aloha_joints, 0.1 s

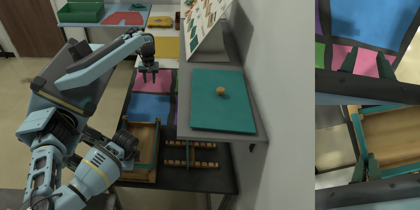R joints 144 69 -102 134 108 -85 57, 366 -259 116, -7 15 -99, -10 98 15, 7. L joints 123 70 -73 138 -78 101 -19, 357 288 131, 0 0 -100, -100 -4 0, 40. Torso joints 311. Base. Camera 563 -700 910, -12 71 -70, 99 14 -3
[2.152, 1.230, -1.276, 2.400, -1.354, 1.767, -0.339, 0.36, 2.520, 1.207, -1.772, 2.332, 1.888, -1.481, 1.001, 0.06, 0.311, 0.000, 0.000, 0.000]

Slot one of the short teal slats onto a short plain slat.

[2.152, 1.230, -1.276, 2.400, -1.354, 1.767, -0.339, 0.36, 2.519, 1.233, -1.771, 2.339, 1.897, -1.480, 1.038, 0.00, 0.311, 0.000, 0.000, 0.000]
